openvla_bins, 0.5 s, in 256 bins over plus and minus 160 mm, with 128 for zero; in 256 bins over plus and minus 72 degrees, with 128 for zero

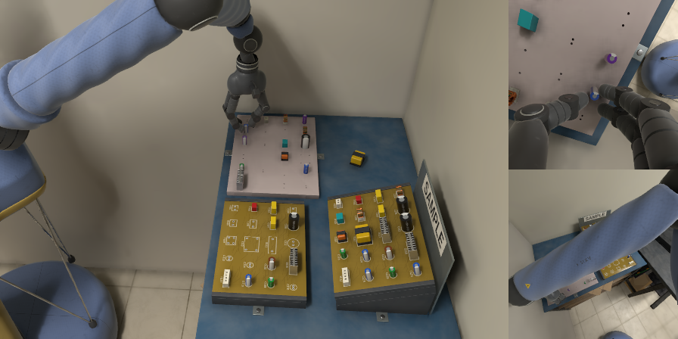R -25 -140 1492, -3 76 65, -96 16 -24, 13, tips 0 -18 177, 15 17 178, -15 17 178. Base. Camera 928, 0 -74 -67

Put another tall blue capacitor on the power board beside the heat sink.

128 130 129 128 128 128 6 128 132 128 128 124 128 128 124 128 128 128 128
